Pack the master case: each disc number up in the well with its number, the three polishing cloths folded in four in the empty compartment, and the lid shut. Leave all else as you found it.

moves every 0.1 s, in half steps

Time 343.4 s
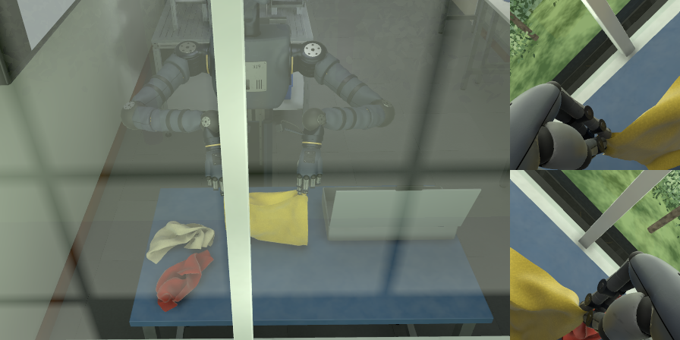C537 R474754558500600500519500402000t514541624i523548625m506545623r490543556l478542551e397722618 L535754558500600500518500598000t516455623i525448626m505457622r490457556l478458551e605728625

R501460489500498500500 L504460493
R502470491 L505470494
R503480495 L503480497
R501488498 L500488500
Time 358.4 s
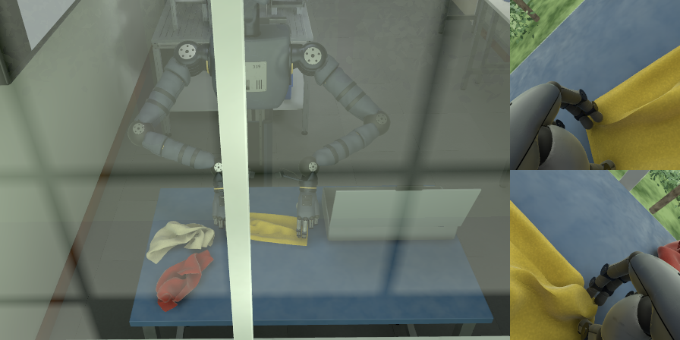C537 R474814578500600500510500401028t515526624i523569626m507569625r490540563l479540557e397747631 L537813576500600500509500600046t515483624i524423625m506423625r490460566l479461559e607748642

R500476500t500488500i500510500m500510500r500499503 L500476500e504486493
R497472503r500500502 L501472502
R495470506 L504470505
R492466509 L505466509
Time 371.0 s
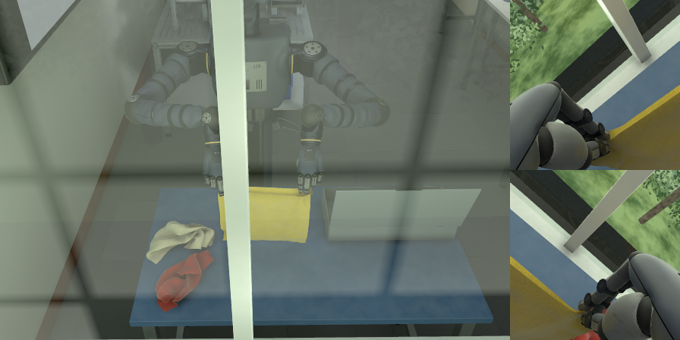C537 R474748547500600501510501401000t515538624i524548625m507548625r490543556l478542551e403713614 L534747547500600500510500600000t516461625i523451625m506454625r490457556l478458551e599722618

R499536504 L499538504
R501548565 L501548565e533520532
R500554596 L500552596e542524544
R501556600 L501556600e541522546
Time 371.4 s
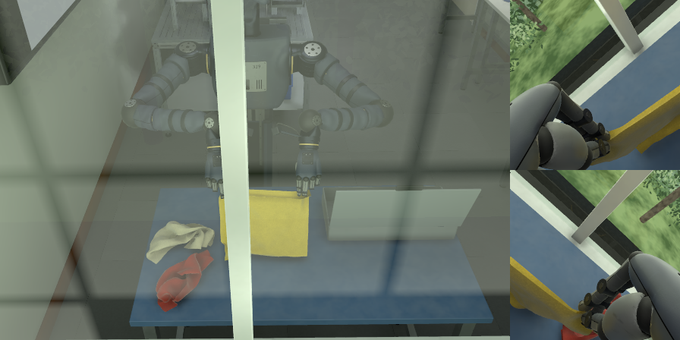C537 R474757557500600500511500401000t515538624i524548625m507548625r490543556l478542551e399719617 L534756557500600499510501600000t516461625i523451625m506454625r490457556l478458551e603726624

R499562594 L499562594
R500566590e473532527 L500564590
R500566590e476532526 L500566590
R500564592e481536527 L500566592
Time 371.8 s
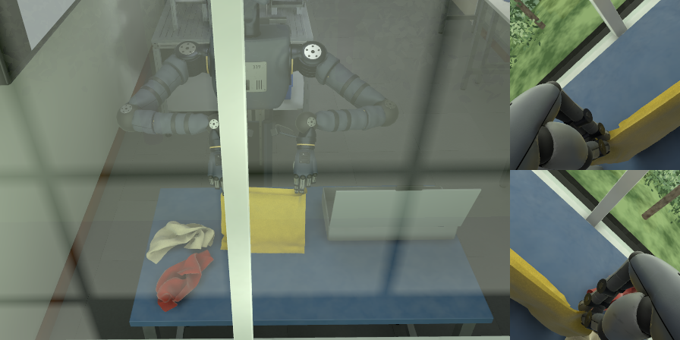C537 R474772579500600500510500401000t515538624i524548625m507548625r490543556l478542551e392726623 L533772579500600499510501600000t516461625i523451625m506454625r490457556l478458551e611732634

R500566592e485540527 L500566592
R499568586 L501568585
R501566573 L500566571
R500556556 L500556554502500499500
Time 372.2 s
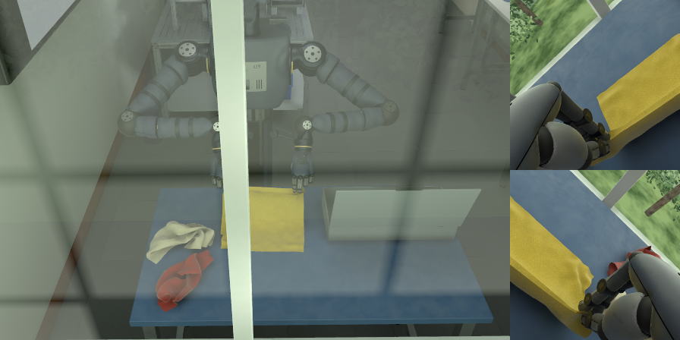C537 R474786596500600500511500401000t515538624i524548625m507548625r490543556l478542551e390736629 L533786597500600500510500600000t516461625i523451625m506454625r490457556l478458551e614737643

R499534532 L499534532
hold
hold
hold
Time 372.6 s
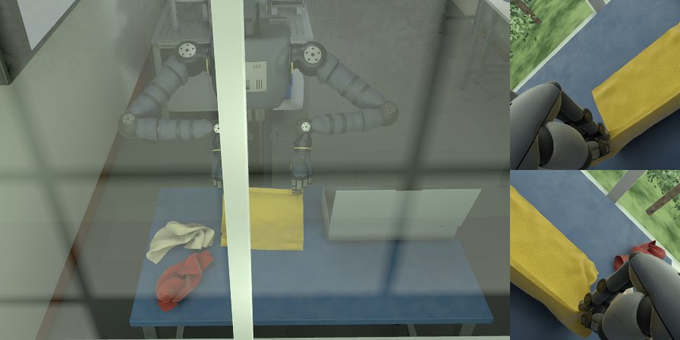C537 R474789599500600500510500401000t515538624i524548625m507548625r490543556l478542551e390738631 L533789599500600500510500600000t516461625i523451625m506454625r490457556l478458551e615739645

hold
hold
R500500492 L500500494
R499500482 L499500484
R498500471 L498500471
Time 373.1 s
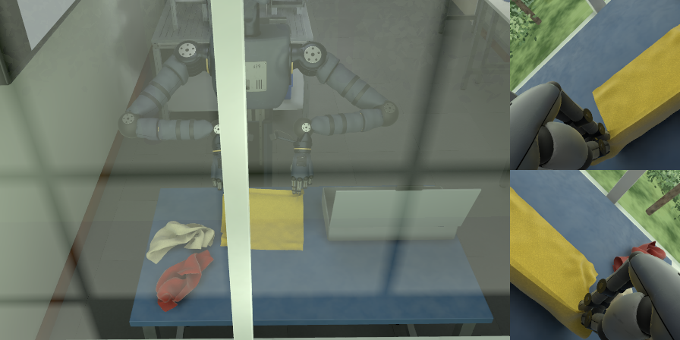C537 R473789597500600500510500401000t515538624i524548625m507548625r490543556l478542551e390738631 L533789598500600500510500600000t516461625i523451625m506454625r490457556l478458551e614739644

R498500465 L497500463
R495502456e503488491 L497502455
R495506449e503486489 L495506449
R495510447 L494508445
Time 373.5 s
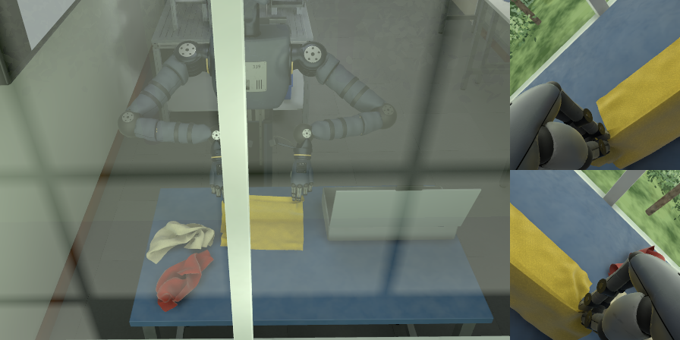C537 R473789588500600500510500401000t515538624i524548625m507548625r490543556l478542551e390736629 L532789588500600500510500600000t516461625i523451625m506454625r490457556l478458551e612740641

R495512447 L496512445e483500478
R495516449 L495518449e484502480
R496522453 L496522451e482506482
R495528456 L496526453
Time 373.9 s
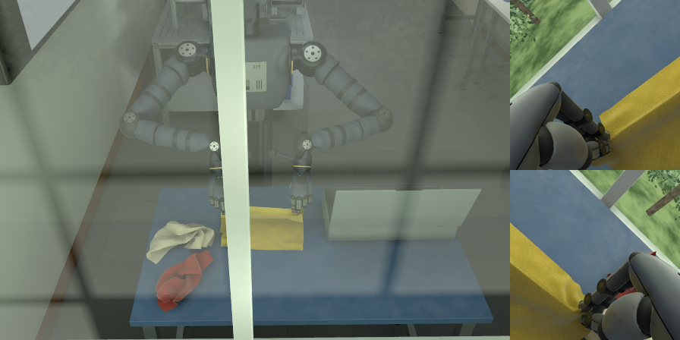C537 R472793577500600500510500401000t515538624i524548625m507548625r490543556l478542551e392736627 L531793577500600501510499599000t516461625i523451625m506454625r490457556l478458551e608741636

R495530456 L498528452
R496530457 L497530455
R497528461 L496530457
R496528466 L497530463
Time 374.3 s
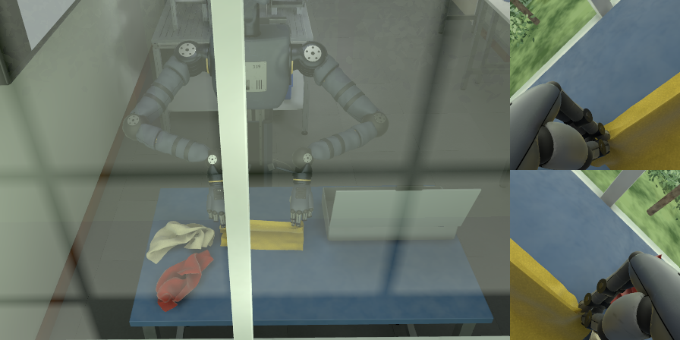C537 R471800567500600501511501401000t515538624i524548625m507548625r490543556l478542551e396738626 L531800567500600501510499600000t516460625i523451625m506454625r490457556l478458551e603743633

R497528468 L498528467
R496528474 L498526471
R498526480 L497524476
R499522482e511502495 L499522482
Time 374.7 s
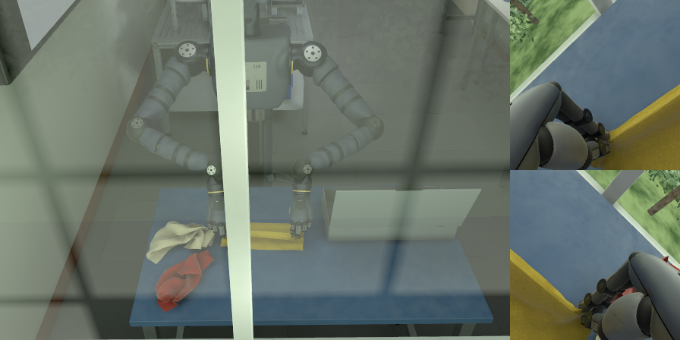C537 R471806562500600501511501401000t515538624i524548625m507548625r490543556l478542551e399740625 L530805560500600501510499600000t516460625i523451625m506454625r490457556l478458551e599746631

R497520484 L498520486
R498516488 L499518490
R500514494 L500516492
R499510496 L498510494
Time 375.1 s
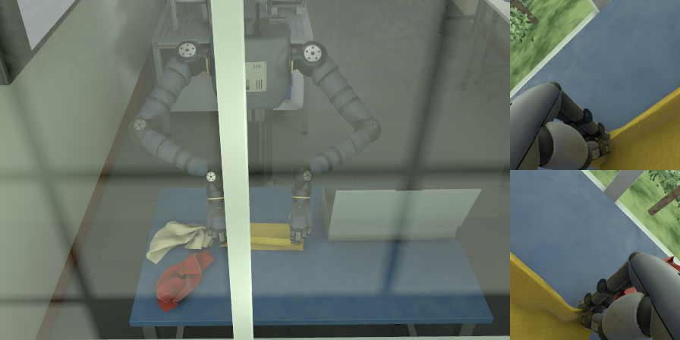C537 R471810559500600500511500401000t515538624i524548625m507548625r490543556l478542551e401741624 L530809558500600500510500600000t516460625i523451625m506454625r490457556l478458551e597747630

R499506498 L499506498
R499502498 L500504500
hold
hold
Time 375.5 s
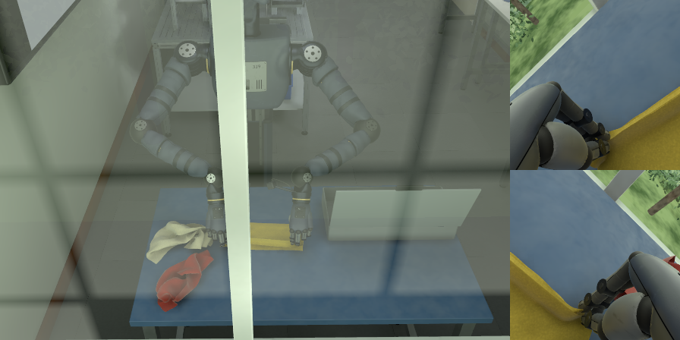C537 R470810558500600500510500401000t515538624i524548625m507548625r490543556l478542551e401741624 L530811557500600500510500600000t516460625i523451625m506454625r490457556l478458551e596748630

hold
Rt503526489i496489495m498490494r500500501 Lt502474487i497513494m499510493r500500501
Rt501510495i499504501m499503498r500500503l501498502 Lt500490495i501497500m501496498l501501503
Rt500491499i499517501m500517500r500498508l500499504 Lt499510499i501485501m501481500r500502505l501502507
Rt499484500i499521501m500520500r500498505l500498505 Lt498517499i500479500m500475501r500503509l500501505
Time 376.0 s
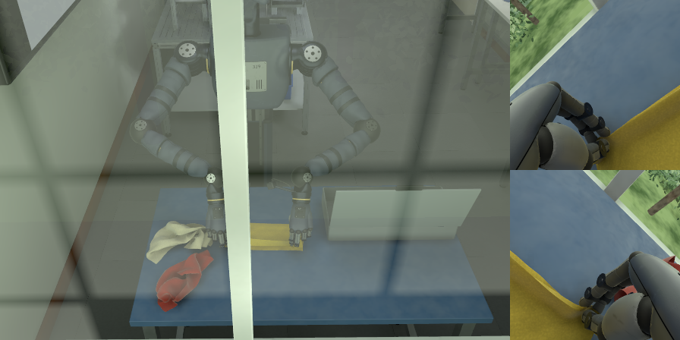C537 R470810558500600500510500401005t515537623i524557626m507558624r490541561l478540554e401741624 L530811557500600500510500600005t516463623i524443626m507443625r490458559l479460556e596748630

Rt499479502i499520500m499521501r500499503 Lt498521501i500481500m499478501l500501503
Rt500489501i499511499m499510501r500500502l500500502 Lt499511500i500489499m499490500l500500502
Ri499504499m499503500l500500502 Lm500498500r500500502
Rr500500502
Rr500500502l501500502 Li500501500m500501500l501500501
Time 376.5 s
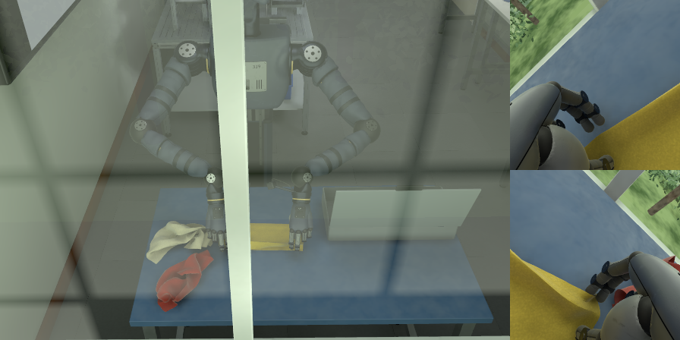C537 R470810558500600500510500401035t515522624i523572625m506572625r490541565l478539558e401741624 L530810557500600500510500600035t515478624i524428625m506428625r490460566l478460559e596748630

Lt500500501m500501500
hold
Rl500500501
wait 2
R500496500t500498500i500503500m500503500 L500494500t500503500i500496500m500497500
R500490500 L500488500
